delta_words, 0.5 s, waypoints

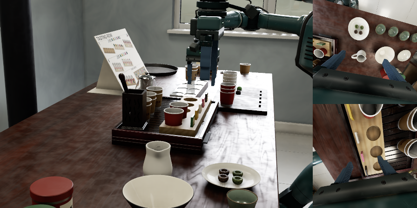R 168 316 1418, -1 100 0, -97 -1 26, 73. L 123 175 911, 0 100 0, -26 0 -97, 110. Base. Camera 476, 1 27 96, 100 -2 0

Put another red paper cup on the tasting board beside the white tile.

R right 116 up 4 away 171 tipaway 0 L right 0 tipaway 0 B500500500
